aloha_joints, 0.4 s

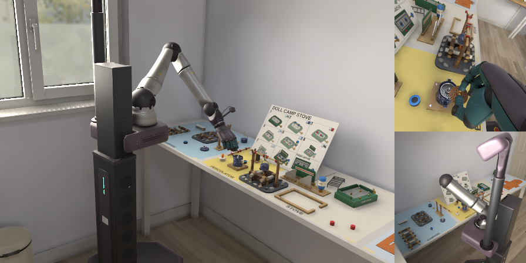R joints -20 56 -48 117 -8 11 117, 426 -259 88, 28 -12 -95, -38 -92 0, 2, tips 18 34 106, 18 58 108, 7 44 67, -10 41 60, -21 40 55. Torso joints 712. Base. Camera -1004 -1306 746, 71 64 -31, 68 -73 4
[-0.352, 0.980, -0.846, 2.045, -0.142, 0.188, 2.040, 0.02, 0.018, 0.034, 0.106, 0.018, 0.058, 0.108, 0.007, 0.044, 0.067, -0.010, 0.041, 0.060, -0.021, 0.040, 0.055, 0.712, 0.000, 0.000, 0.000]

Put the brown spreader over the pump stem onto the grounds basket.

[-0.303, 0.994, -0.838, 2.022, -0.123, 0.174, 2.002, 0.00, 0.018, 0.035, 0.105, 0.018, 0.055, 0.106, 0.007, 0.044, 0.068, -0.010, 0.041, 0.060, -0.021, 0.041, 0.055, 0.712, 0.000, 0.000, 0.000]
